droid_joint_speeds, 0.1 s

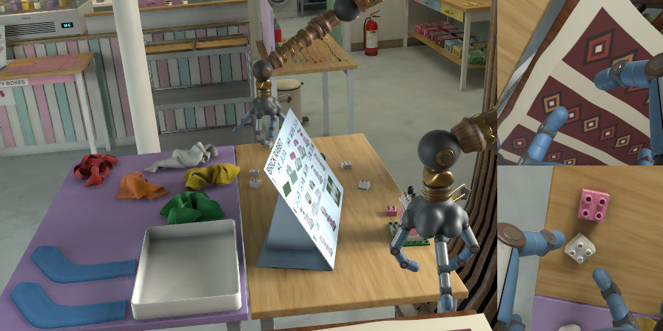R joints 53 67 -110 66 76 -63 -41, 716 -458 44, 0 0 -100, 50 87 0, 58, tips 0 -39 178, 146 0 158, 0 39 179, -146 0 158. L joints 96 80 -114 94 77 -67 -7, 451 706 158, 0 0 -100, -99 15 0, 53, tips 0 36 166, 146 0 158, 0 -36 166, -146 0 158. Torso joints 530. Base. Camera 858 1739 909, -2 -91 -41, -99 6 -8

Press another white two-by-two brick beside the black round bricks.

[-0.05, -0.10, 0.01, -0.17, -0.03, 0.06, -0.08, 0.74, 0.000, 0.019, 0.000, 0.000, 0.000, 0.000, 0.000, -0.022, 0.001, 0.000, 0.000, 0.000, 0.00, 0.00, 0.00, 0.00, 0.00, 0.00, 0.00, 0.73, 0.000, 0.000, 0.000, 0.000, 0.000, 0.000, 0.000, 0.000, 0.000, 0.000, 0.000, 0.000, 0.000, 0.000, 0.000, 0.00]
